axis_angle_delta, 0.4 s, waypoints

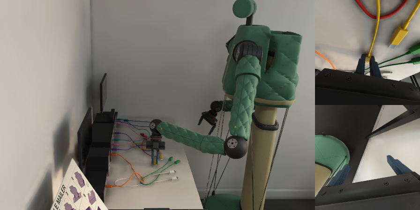R 246 -225 -5, 33 -15 -93, 68 -65 35, 110. L 562 423 17, -3 44 -90, -100 -7 0, 14. Base. Camera 413 2043 889, 9 -95 -31, -99 -11 4

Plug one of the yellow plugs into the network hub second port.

right position: 0.0 0.0 0.0
left position: 0.3 -0.5 8.6; rotation: -0.04 0.03 -1.00 1.0; gripper: 0.0
base: 0.0 0.0 0.0
